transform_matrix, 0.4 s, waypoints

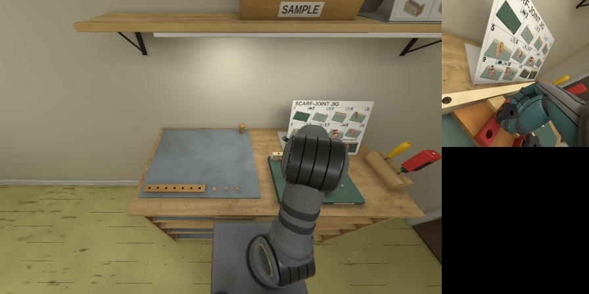R 449 -229 975, 0 0 -100, 50 -87 0, 29, tips 13 18 105, 20 59 105, 5 60 105. Base. Head 0 49. Camera 18 159 1544, 66 0 -75, 0 -100 0
matrix: 0.867 0.498 0.004 0.449 0.498 -0.867 0.002 -0.229 0.004 0.001 -1.000 0.975; gripper: 0.029; thumb: 0.013 0.018 0.105; index: 0.020 0.059 0.105; middle: 0.005 0.060 0.105
base: 0.000 0.000 0.000
head: 0.000 0.849

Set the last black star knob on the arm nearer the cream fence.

matrix: 0.867 0.498 0.007 0.449 0.498 -0.867 0.001 -0.230 0.006 0.002 -1.000 0.969; gripper: 0.014; thumb: 0.014 0.028 0.103; index: 0.019 0.054 0.104; middle: 0.005 0.056 0.104
